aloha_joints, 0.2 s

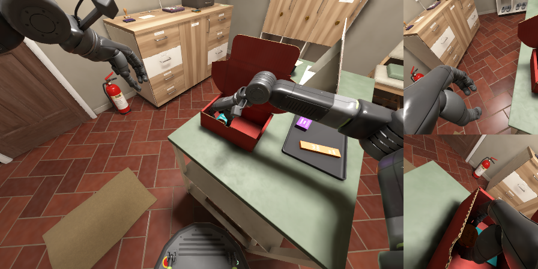R joints 97 38 -88 97 84 -54 6, 559 -73 30, 0 -1 -100, 60 80 -1, 45, tips 15 15 125, 24 74 126, 7 75 125, -10 43 56, -22 42 51. L joints 136 54 -106 106 91 -64 60, 548 194 219, 1 -26 -96, -100 -1 -1, 31, tips 15 -23 125, 24 -70 125, 6 -70 126, -10 -41 66, -21 -39 59. Torso joints 170. Base. Head 0 41. Camera 168 1 443, 62 0 -78, 1 -100 0
[2.377, 0.941, -1.848, 1.843, 1.593, -1.112, 1.041, 0.33, 0.015, -0.023, 0.125, 0.024, -0.070, 0.125, 0.006, -0.070, 0.126, -0.010, -0.041, 0.066, -0.021, -0.039, 0.059, 1.695, 0.672, -1.528, 1.689, 1.463, -0.945, 0.102, 0.47, 0.015, 0.015, 0.125, 0.024, 0.074, 0.126, 0.007, 0.075, 0.125, -0.010, 0.043, 0.056, -0.022, 0.042, 0.051, 0.170, 0.000, 0.000, 0.000, 0.005, 0.716]

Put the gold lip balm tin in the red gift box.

[2.377, 0.941, -1.848, 1.843, 1.593, -1.112, 1.041, 0.33, 0.015, -0.023, 0.125, 0.024, -0.070, 0.125, 0.006, -0.070, 0.126, -0.010, -0.041, 0.066, -0.021, -0.039, 0.060, 1.695, 0.671, -1.528, 1.688, 1.464, -0.945, 0.102, 0.63, 0.015, 0.010, 0.125, 0.023, 0.086, 0.126, 0.007, 0.086, 0.125, -0.010, 0.041, 0.060, -0.022, 0.041, 0.055, 0.170, 0.000, 0.000, 0.000, 0.003, 0.717]
